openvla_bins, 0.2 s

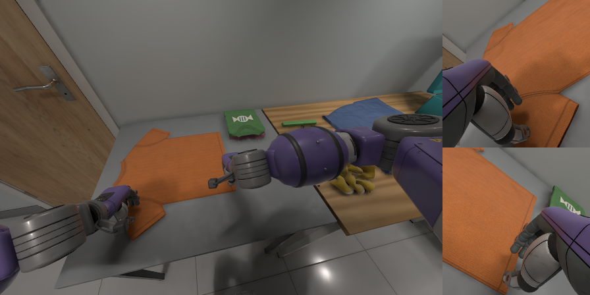R 26 103 513, 0 68 73, -20 -72 67, 29, tips 15 25 124, 21 69 125, 4 69 125, -12 70 122. L -262 187 438, 0 68 73, 20 72 -67, 32, tips 15 -23 125, 21 -70 125, 4 -70 125, -12 -71 122. Base. Head -11 47. Camera 1283, 0 -68 -73

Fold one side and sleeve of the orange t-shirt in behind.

128 133 132 128 128 128 79 128 128 128 128 128 128 128 128 128 128 128 128 129 137 130 128 128 128 86 128 128 128 128 128 128 128 128 128 128 128 128 128 128 128 128 128
